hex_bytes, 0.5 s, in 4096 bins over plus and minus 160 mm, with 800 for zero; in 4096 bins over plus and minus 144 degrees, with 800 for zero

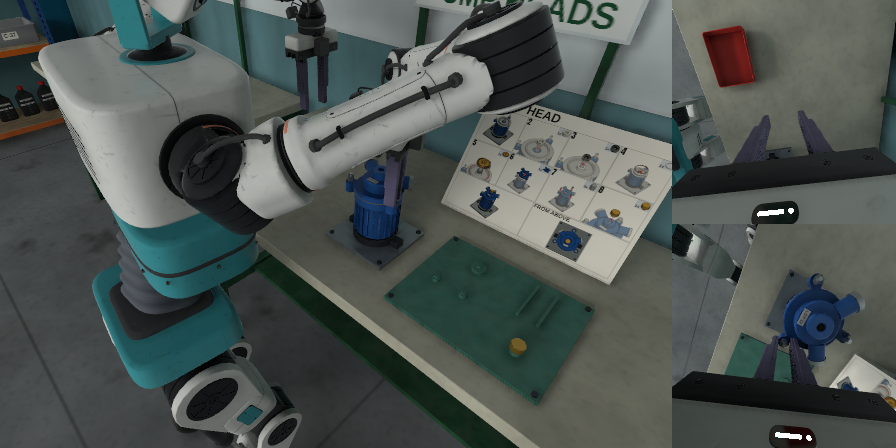R 121 472 680, 0 100 0, 44 0 90, 21. L -54 406 1016, 0 100 0, 71 0 71, 52. Base. Camera 625, 1 63 78, 100 -1 0

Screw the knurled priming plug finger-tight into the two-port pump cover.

6E677562780080079CD65800800800800800800983800800800
